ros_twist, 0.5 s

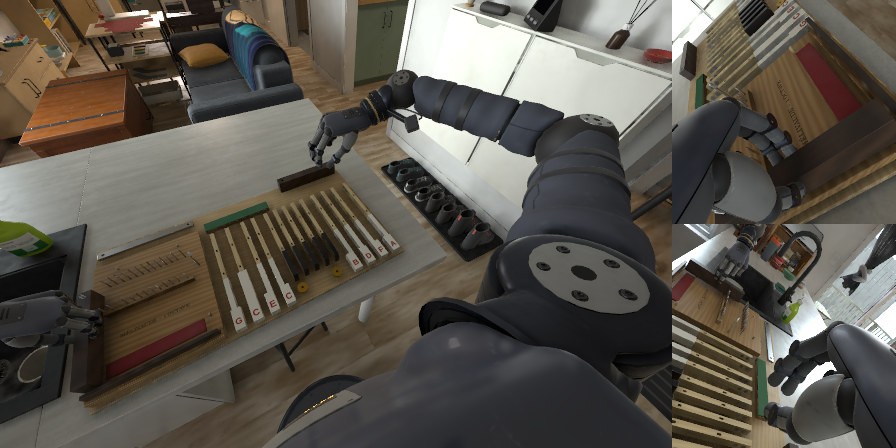R 520 -280 1132, 12 42 -90, 24 87 43, 13, tips 15 33 125, 24 61 125, 7 61 125, -10 41 66, -22 39 60. L 495 302 984, 0 -6 -100, 9 99 -6, 20, tips 15 -30 124, 24 -65 125, 6 -65 125, -10 -42 56, -22 -42 51. Base. Camera 113 -41 1500, 51 -34 -79, -55 -83 0

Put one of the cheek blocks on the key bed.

right_twist: {linear: {x: 0.000, y: 0.000, z: 0.000}, angular: {x: 0.00, y: 0.00, z: 0.00}}
right_gripper: {position: 0.013}
right_thumb: {thumb_x: 0.000, thumb_y: 0.000, thumb_z: 0.000}
right_index: {index_x: 0.000, index_y: 0.000, index_z: 0.000}
right_middle: {middle_x: 0.000, middle_y: 0.000, middle_z: 0.000}
right_ring: {ring_x: 0.000, ring_y: 0.000, ring_z: 0.000}
right_little: {little_x: 0.000, little_y: 0.000, little_z: 0.000}
left_twist: {linear: {x: 0.002, y: 0.001, z: -0.010}, angular: {x: 0.01, y: 0.00, z: 0.00}}
left_gripper: {position: 0.005}
left_thumb: {thumb_x: 0.000, thumb_y: 0.000, thumb_z: 0.000}
left_index: {index_x: 0.000, index_y: 0.000, index_z: 0.000}
left_middle: {middle_x: 0.000, middle_y: 0.000, middle_z: 0.000}
left_ring: {ring_x: 0.000, ring_y: 0.000, ring_z: 0.000}
left_little: {little_x: 0.000, little_y: 0.000, little_z: 0.000}
cmd_vel: {linear: {x: 0.000, y: 0.000}, angular: {z: 0.000}}
